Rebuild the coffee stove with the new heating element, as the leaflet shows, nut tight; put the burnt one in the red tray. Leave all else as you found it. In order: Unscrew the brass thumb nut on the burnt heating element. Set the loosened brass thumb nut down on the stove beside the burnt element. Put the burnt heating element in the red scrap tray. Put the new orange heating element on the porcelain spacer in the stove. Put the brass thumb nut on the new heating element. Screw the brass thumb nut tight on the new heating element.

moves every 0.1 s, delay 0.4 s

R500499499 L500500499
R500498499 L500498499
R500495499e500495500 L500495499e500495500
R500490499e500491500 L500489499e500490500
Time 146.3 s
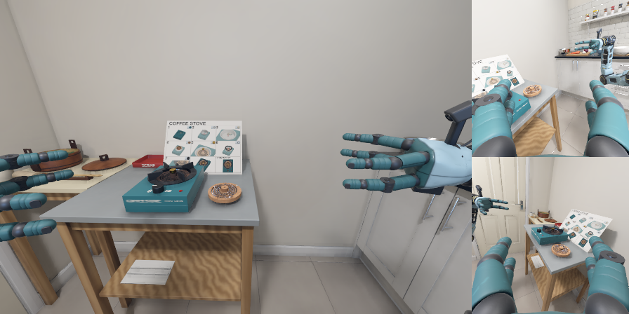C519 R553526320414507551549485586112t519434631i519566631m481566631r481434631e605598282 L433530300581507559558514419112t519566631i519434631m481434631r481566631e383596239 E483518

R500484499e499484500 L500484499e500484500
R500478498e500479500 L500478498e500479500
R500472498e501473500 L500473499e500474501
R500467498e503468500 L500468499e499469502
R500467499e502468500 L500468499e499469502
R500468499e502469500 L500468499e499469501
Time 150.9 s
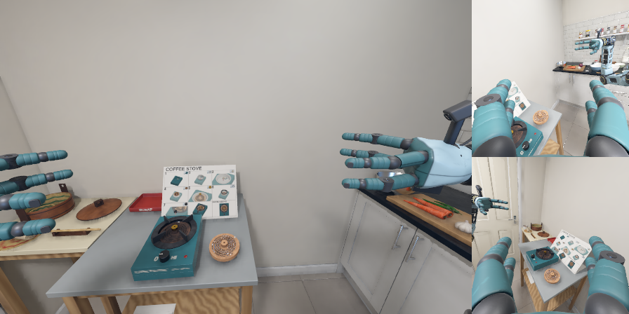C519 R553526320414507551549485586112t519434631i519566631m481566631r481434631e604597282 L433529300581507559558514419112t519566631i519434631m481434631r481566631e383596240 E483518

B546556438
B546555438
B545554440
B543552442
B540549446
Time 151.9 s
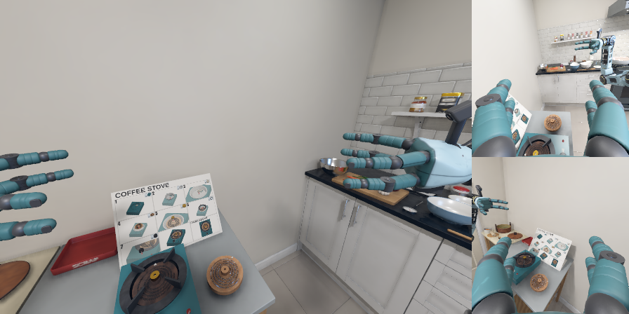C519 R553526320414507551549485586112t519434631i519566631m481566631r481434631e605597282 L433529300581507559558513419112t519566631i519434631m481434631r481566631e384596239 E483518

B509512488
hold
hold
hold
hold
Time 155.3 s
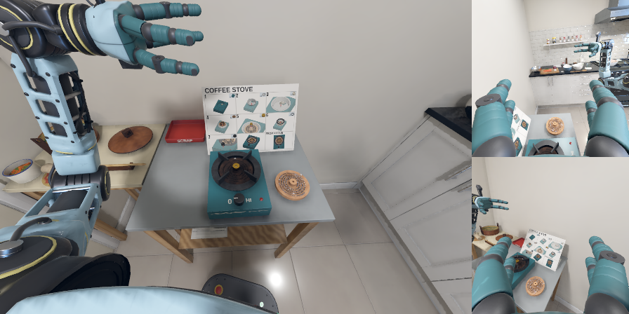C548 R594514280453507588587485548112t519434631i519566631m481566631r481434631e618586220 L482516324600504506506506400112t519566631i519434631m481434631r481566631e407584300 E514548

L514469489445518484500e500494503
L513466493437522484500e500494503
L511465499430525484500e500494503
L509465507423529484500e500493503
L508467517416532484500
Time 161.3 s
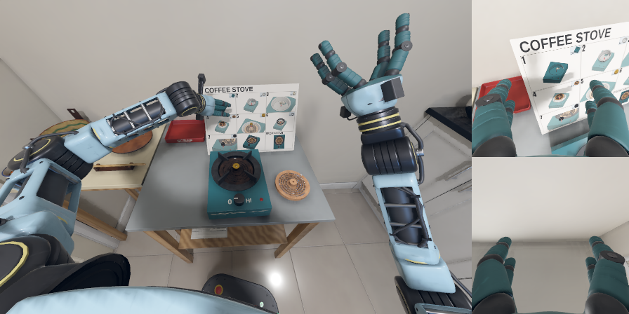C548 R549530343475444579405499469112t519434631i519566631m481566631r481434631e590608246 L475585388519558579597500477112t519566631i519434631m481434631r481566631e402568302 E514548

R435563513448487565500e476489529
R438565507445493562500e481483532
R444571499439499557500e490475534
R457574491434504549500e499467536
R474570482434509537500e507461534
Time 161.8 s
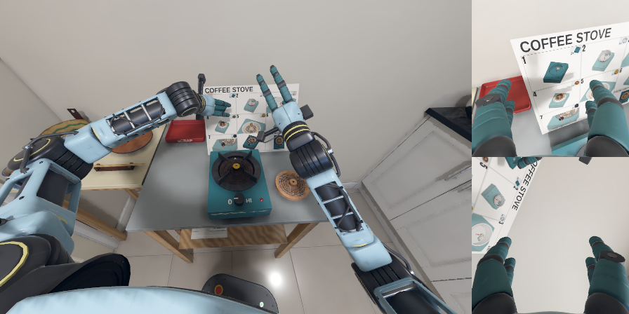C548 R520561357476489597471406482112t519434631i519566631m481566631r481434631e576609257 L475585388519558579597500477112t519566631i519434631m481434631r481566631e402568302 E514548

R490560474437511526500e512459531
R503547468443513517500e513459526
R511535465448514510500e513461522
R516524464454515506500e511463519
R517515465459515502500e509466516
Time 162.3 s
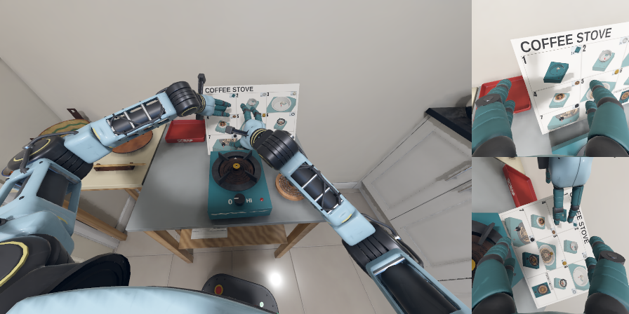C548 R503591354469551580536428560112t519434631i519566631m481566631r481434631e575597269 L475585388519558579597500477112t519566631i519434631m481434631r481566631e402568302 E514548

R518508467464514500500e507470513
R517503470469513499500e505474510
R516499474475511498500e505478507
R513497478481509498500e503482506
R510497484486506498500e502487504
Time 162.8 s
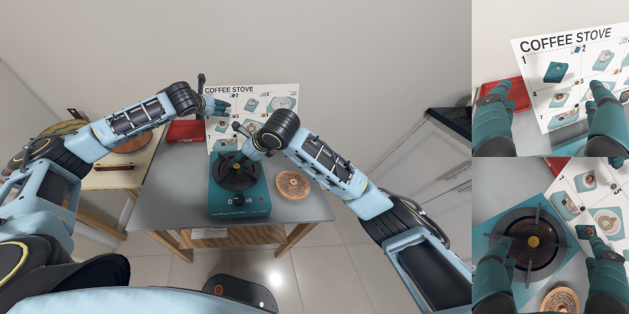C548 R508602340475588541557479580112t519434631i519566631m481566631r481434631e580583276 L475585388519558579597500477112t519566631i519434631m481434631r481566631e402568302 E514548

R507497489491504499500e501492503
hold
hold
hold
hold
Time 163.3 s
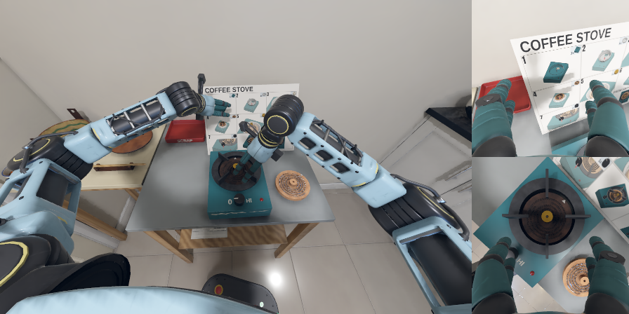C548 R513602331480596519566499575112t519434631i519566631m481566631r481434631e582577278 L475585388519558579597500477112t519566631i519434631m481434631r481566631e402568302 E514548

hold
hold
R501499498
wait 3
R500513498t500507500i500493500m500493500r500507500
R498526497t500512500i500488500m500488500r500512500
R498537497500499500500t500511500i500488500m500488500r500512500
R498537497t500511500i500489500m500489500r500511500
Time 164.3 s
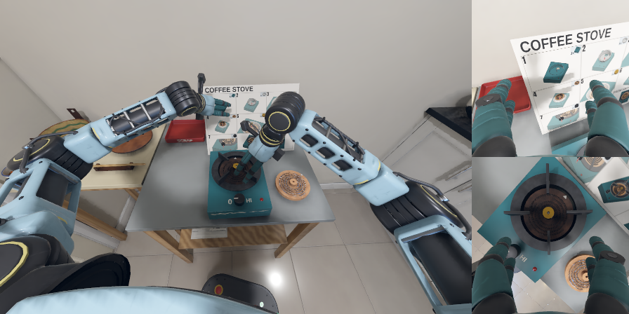C548 R514602330481597517566500575112t519434631i519566631m481566631r481434631e582576278 L475585388519558579597500477112t519566631i519434631m481434631r481566631e402567302 E514548

R499531498t500511500i500489500m500489500r500511500
R500523498t500511500i500489500m500489500r500511500
R500513498t500511500i500489500m500489500r500511500
Rt500511500i500489500m500489500r500511500
Rt500511500i500489500m500489500r500511500
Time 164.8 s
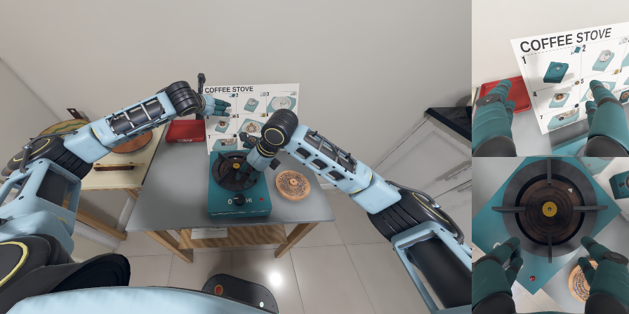C548 R513614330481597517566500575083t519451631i519550631m481550631r481450632e582582276 L475585388519558579597500477112t519566631i519434631m481434631r481566631e402567302 E514548

R501500499t500512500i500489500m500489500r500511500
Rt500512500i500488500m500488500r500512500
Rt500511500i500488500m500488500r500512500
Rt500506499i500494499m500494499r500506499
Rt500503499i500494499m500494499r500507499
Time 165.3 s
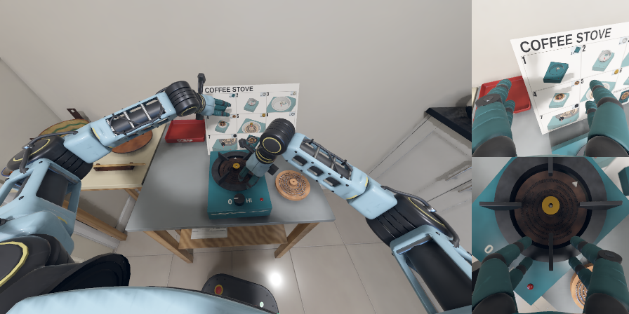C548 R513618330481597517566500575050t519468632i519534632m481534632r481466632e582584275 L475585388519558579597500477112t519566631i519434631m481434631r481566631e402567302 E514548

Rt500507498i500490497m500490497r500510497
R500500499t500501500i500499500m500499500r500501500
R500500500t500503501i500496501m500496501r500504501
Rt500503501i500498501m500498501r500502501
Ri500496500m500496500r500504500
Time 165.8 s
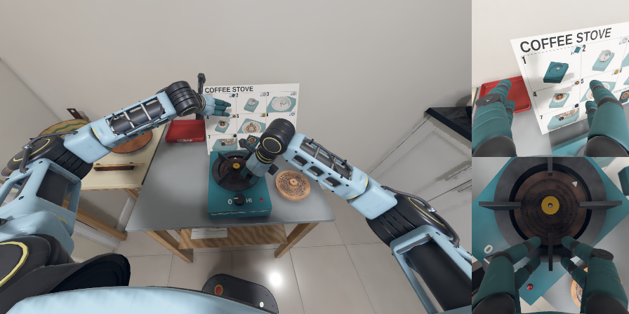C548 R513618330481597517566500575026t519480630i519522631m481522631r481479631e582584275 L475585388519558579597500477112t519566631i519434631m481434631r481566631e402567302 E514548

Rt500505500i500495500m500495500r500505500
Rt500505500i500495500m500495500r500505500
Rt500505500i500495500m500496500r500505500
Rt500505500i500495500m500495500r500505500
Rt500505500i500495500m500495500r500505500
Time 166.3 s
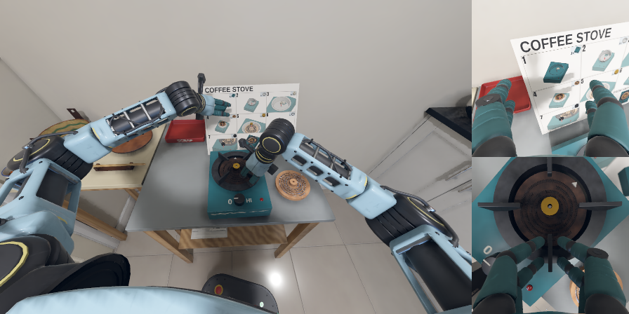C548 R513618330481597517566500575016t519485631i519517631m481517631r481483631e582584275 L475585388519558579597500477112t519566631i519434631m481434631r481566631e402567302 E514548

Rt500501500i500495500m500495500r500505500
Ri500495500m500495500r500505500
Rt500506497i500493497m500494497r500506497
Rt500520490i500474485m500475485r500526485
Rt500531480i500460468m500461468r500540467
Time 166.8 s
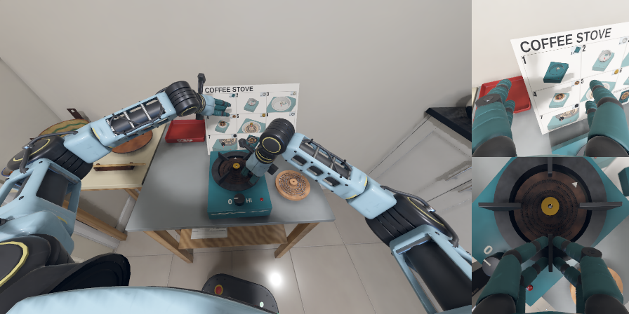C548 R513618330481597517566500575004t519490632i519510631m481510631r481490631e582584275 L475585388519558579597500477112t519566631i519434631m481434631r481566631e402568302 E514548

Rt500534475i500456459m500457460r500544459
Rm500457460
R501493499t500532476
R501485499
R501477499i500457459
R500474498
R500471498
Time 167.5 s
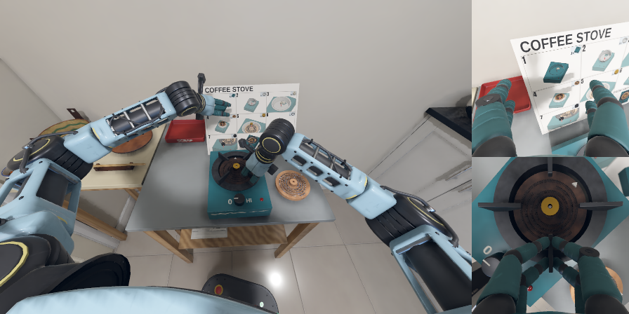C548 R513618330481597517566500575000t519493630i519508631m481508630r481493630e582583275 L475585388519558579597500477112t519566631i519434631m481434631r481566631e402567302 E514548

R501473498
R501478499
hold
hold
hold
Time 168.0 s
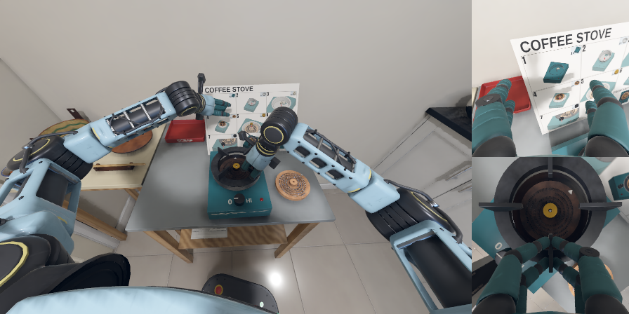C548 R513608330481597517566500575000t519493630i519508631m481508630r481493630e581580277 L475585387519558579597500477112t519566631i519434631m481434631r481566631e402567302 E514548

hold
R510491499502504500500e507494499 L505502491499509513500t500492500i500508500m500508500r500492500
R520486499503508499500 L510505484497520527500t500488500i500512500m500512500r500488500
R534486500506514498500 L515507476494532541500t500489500i500512500m500512500r500489500
R544492500507517497500 L519509471492541548500t500489500i500511500m500511500r500489500
R550498501509520497500 L520510469491547550500t500489500i500511500m500511500r500489500
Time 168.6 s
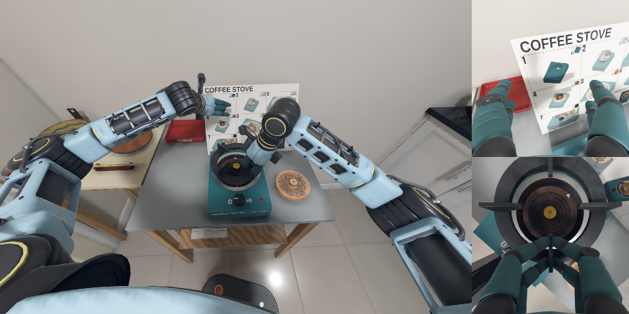C549 R513605330481597517566500575000t519493630i519508631m481508630r481493630e581578278 L475585387519558579597500476112t519566631i519434631m481434631r481566631e402567302 E514548

R551500501509520497500 L520511468490551549500t500489500i500511500m500511500r500489500e518483513
R551501501510521498500 L520511469489554546500t500489500i500511500m500511500r500489500e519481513
R551501501510520498500 L519511469488556543500t500489500i500511500m500511500r500489500
R552501501511520499500 L519511469488558539500t500489500i500511500m500511500r500489500
R552500501511520499500 L519511468487560536500t500488500i500511500m500511500r500489500
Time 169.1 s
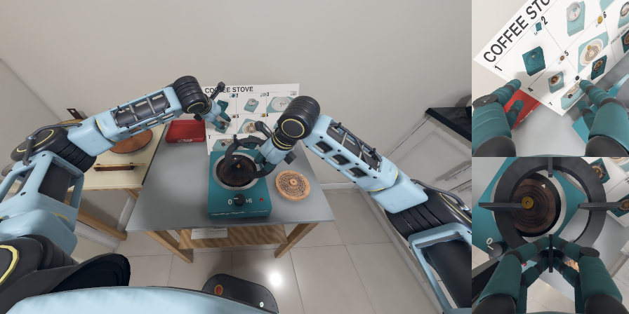C548 R528602331489595528580492559000t519493630i519508631m481508630r481493630e592578272 L481589378516574565559545434079t519547631i519452631m481452631r481548632e407562306 E514548

R552501501512520500500e527500471 L520512468486563532500t500489500i500512500m500512500r500488500
R551501501512520500500t500531477i500456458e526499470 L520512469485564529500t500494500i500507500m500507500r500490500
R551501502513519501500e525498468 L520512469484566525500t500496499i500506499m500506499r500494499
R551501502514519501500 L519512469484566521500t500496499i500505499m500505499r500495499
R551501502514518501500 L519514469483567517500t500491498i500513497m500513497r500488497
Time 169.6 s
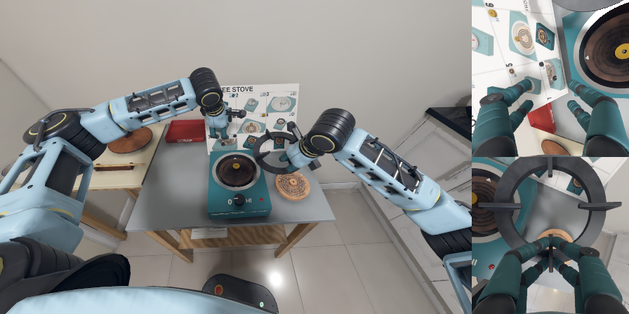C548 R549603332502591542593483532000t519493630i519508631m481508630r481493630e604579261 L489595365510591541464542416046t519529632i519467632m481467632r481533632e415556311 E514548

R551501501515518502500 L518517470483565513500t500497499i500505499m500505499r500495499
R551501501515517503500 L514525477486551508500t500503501i500499501m500499501r500501501
R551501501516517503500 L509530484490533504500r500505501
R551501501516517503500 L504525492495517502500i500496501m500496501
R550501501516516504500e513492467 Lt500501500
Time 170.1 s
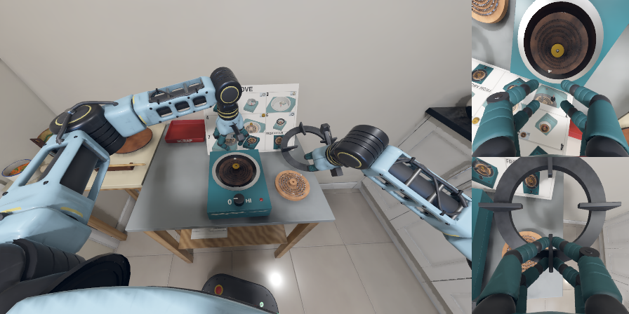C548 R570604334514582556598481503000t519493630i519508631m481508630r481493630e614579247 L496601352503599513402506480024t519519630i519480630m481479630r481520630e426556314 E514548

R550501501517516504500e511491469 L499505498
R549501501517515505500e510490470
R545500501516513504500
R537500501513510504500
R523500500509506502500
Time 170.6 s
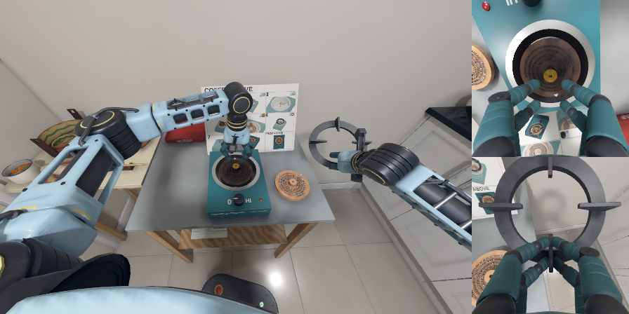C548 R592605335525570567596489476000t519493630i519508631m481508630r481493630e620577233 L500610347500600500402500519031t519524631i519476631m481476631r481524631e429560315 E514548

hold
R503498499
L498499499
hold
hold
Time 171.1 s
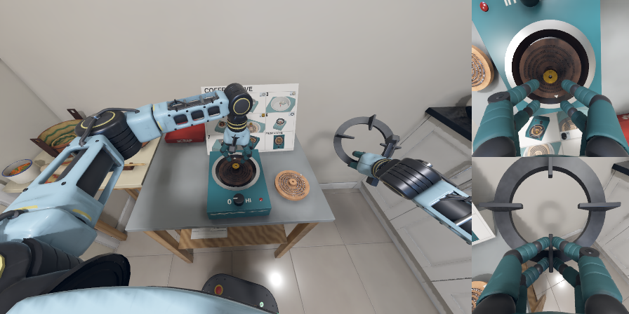C548 R608605336532558575592500461000t519493630i519508631m481508630r481493630e621574225 L499610347500600501402500519032t519524631i519476631m481476631r481524631e429560315 E514548

hold
R498498499t500531478i500456457
R497498499
R496498499
R497498499
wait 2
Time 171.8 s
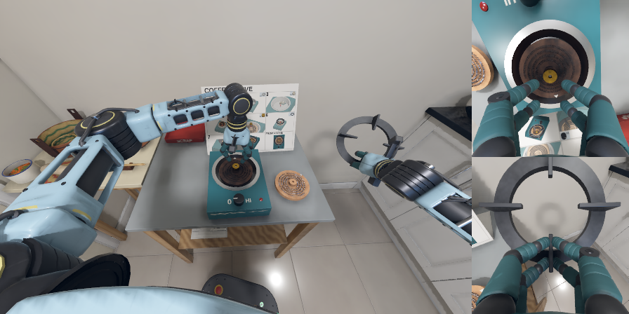C548 R608605336532558575592500460000t519493630i519508631m481508630r481493630e622574225 L499610347500600501402500519032t519524631i519476631m481476631r481524631e429560315 E514548

L503506497500524499500e504500501
L506513494500549499500e505502501
L508519492500569500500e507504501
L508520491500575500500e505506500
L506517489500577500500e504506500
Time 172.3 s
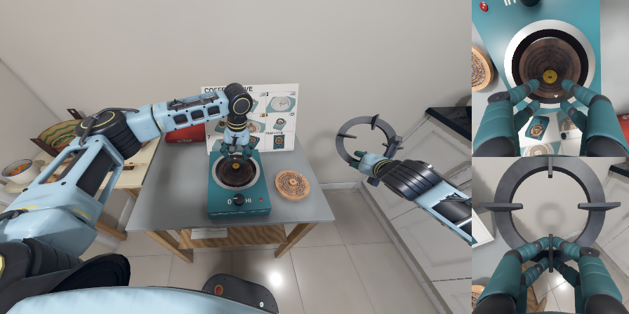C548 R608605336532558575592500460000t519493630i519508631m481508630r481493630e622574225 L500610346500600501403500523032t519524631i519476631m481476631r481524631e429560315 E514548

L504512488500574500500e502503500
L502507491500553500500
L500503495500529500500
hold
hold
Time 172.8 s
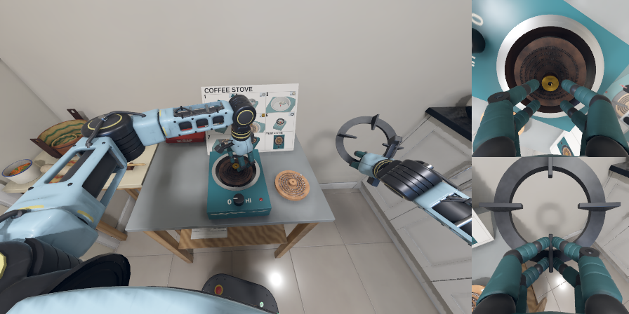C548 R608605336532558575592500460000t519493630i519508631m481508630r481493630e621574225 L503618343500600500469500595032t519524631i519476631m481476631r481524631e431562315 E514548

L499499499
hold
Lt500495500i500505500m500505500r500496500
Rt500530479i500456456 L499499498501500499500
Lt500495500i500505500m500505500r500496500
L498499498t500495500i500505500m500505500r500496500
Lt500500499i500501500m500505500r500496500
